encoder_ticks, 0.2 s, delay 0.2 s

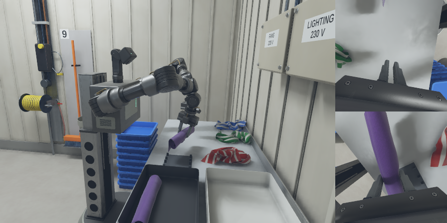R joints 115 12 -111 96 -68 37 103, 475 -78 128, -25 7 -97, 92 -28 -26, 44. L joints 123 27 -119 116 -66 21 69, 476 205 127, 0 0 -100, -96 29 0, 13. Torso joints 624. Base. Camera 605 -1237 558, -19 95 -25, 98 20 1
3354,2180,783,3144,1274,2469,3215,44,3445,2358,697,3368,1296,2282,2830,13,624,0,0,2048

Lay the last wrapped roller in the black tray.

3355,2180,783,3144,1273,2470,3215,38,3445,2358,698,3369,1296,2282,2830,13,624,0,0,2062
